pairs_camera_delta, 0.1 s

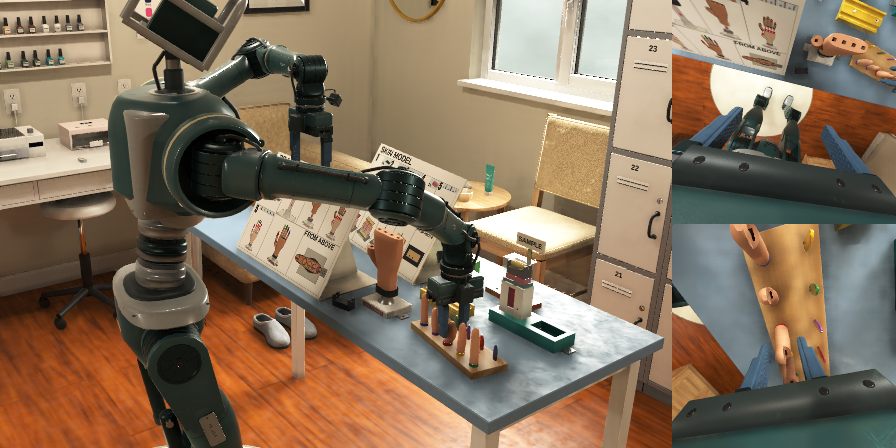R 246 222 1570, 0 94 33, 91 -14 40, 36. L -58 -137 1676, -1 94 34, 58 28 -76, 110. Base. Camera 806, 1 -94 -35

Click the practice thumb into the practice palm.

R: position x=+0 y=+0 z=+0 rotation rx=+0.5 ry=+0.0 rz=+0.1 grip=-36 | L: position x=+0 y=+0 z=+0 | base forward=+0 left=+0 turn_left=+0.0
